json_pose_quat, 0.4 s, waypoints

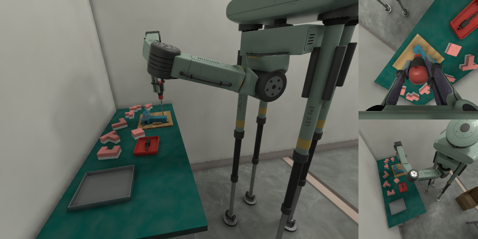R 347 -496 214, 0 1 -100, 99 14 0, 31. Base. Camera 828 260 414, -57 -72 -41, -76 65 -7
{"arm": {"position": [0.347, -0.496, 0.214], "rotation": [0.002, -0.657, -0.754, -0.002], "gripper": 0.031}, "base": [0.000, 0.000, 0.000]}

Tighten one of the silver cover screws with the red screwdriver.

{"arm": {"position": [0.348, -0.494, 0.216], "rotation": [0.001, -0.242, -0.970, -0.001], "gripper": 0.023}}
